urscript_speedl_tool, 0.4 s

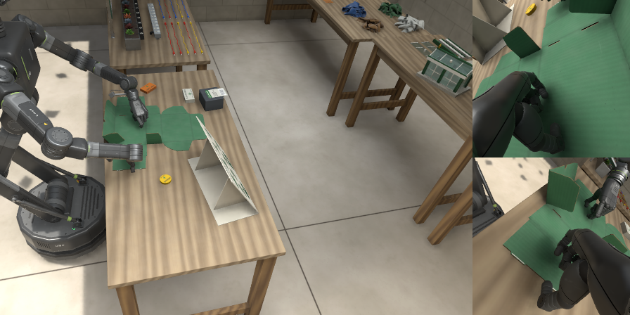R -386 1313 1252, -2 100 7, -35 -7 93, 29, tips 16 16 107, 16 78 107, 6 44 75, -10 40 66, -21 39 60. L -412 1325 1569, 1 100 0, -57 1 82, 29, tips 15 -17 107, 16 -77 107, 6 -44 74, -10 -40 66, -21 -39 60. Base. Camera 1324, 6 70 72, 100 -9 0

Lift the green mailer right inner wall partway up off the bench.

speedl(in_tool([-0.005, 0.012, 0.040, 0.00, 0.00, 0.00]), a=5) # right
rq_move(176) # right
set_thumb([0.000, 0.000, 0.000]) # right
set_index([0.000, 0.000, 0.000]) # right
set_middle([0.000, 0.000, 0.000]) # right
set_ring([0.000, 0.000, 0.000]) # right
set_little([0.000, 0.000, 0.000]) # right
speedl(in_tool([0.001, 0.000, 0.000, 0.00, 0.00, 0.00]), a=5) # left
rq_move(176) # left
set_thumb([-0.003, 0.000, 0.000]) # left
set_index([0.000, 0.000, 0.000]) # left
set_middle([0.000, 0.000, 0.000]) # left
set_ring([0.000, 0.000, 0.000]) # left
set_little([0.000, 0.000, 0.000]) # left
set_base([0.000, 0.000, 0.000])
